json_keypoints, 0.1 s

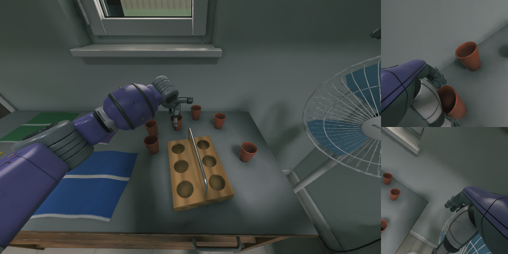R 444 -376 1222, 0 0 -100, 100 0 0, 96, tips 15 -12 123, 21 106 124, 4 106 125, -13 107 122. L 674 67 867, 0 0 -100, -100 1 0, 78, tips 15 0 125, 23 -94 125, 6 -93 125, -10 -40 66. Base. Head 0 42. Camera 189 0 1248, 74 0 -67, 0 -100 0
{"right": {"points": [443.8, -376.1, 1342.0, 385.7, -376.1, 1222.0, 501.7, -376.2, 1222.0], "thumb": [14.9, -12.0, 123.1], "index": [21.1, 105.6, 124.2], "middle": [3.9, 106.3, 125.3], "ring": [-12.6, 106.7, 121.6]}, "left": {"points": [674.3, 67.2, 987.0, 625.3, 67.8, 866.9, 723.6, 67.0, 867.0], "thumb": [14.6, -0.1, 124.5], "index": [23.4, -93.7, 125.3], "middle": [6.0, -93.2, 125.2], "ring": [-9.9, -40.2, 66.3]}, "base": [0.0, 0.0, 0.000], "head": [0.001, 0.734]}

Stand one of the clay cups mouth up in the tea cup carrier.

{"left": {"points": [674.0, 66.9, 982.6, 625.2, 67.5, 862.5, 723.2, 66.6, 862.7], "thumb": [14.6, -0.2, 124.4], "index": [23.3, -93.8, 125.2], "middle": [6.0, -92.9, 125.3], "ring": [-9.9, -40.2, 67.0]}, "base": [0.1, 0.1, 0.000]}
